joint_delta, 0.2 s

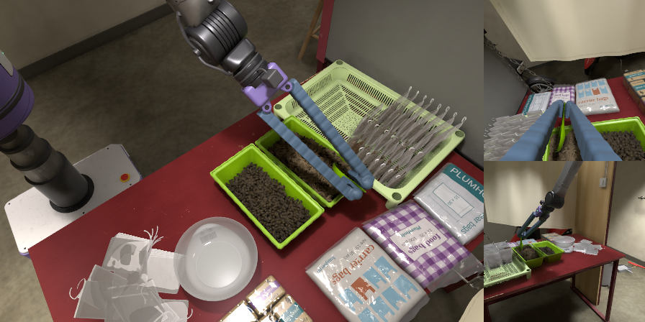R joints 52 65 85 33 -22 13, 635 -907 151, 29 -70 -65, -91 2 -42, 4. Torso joints 272. Camera 272 -1073 774, 28 48 -83, 80 -59 -7

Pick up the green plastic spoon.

R521500520323480635497
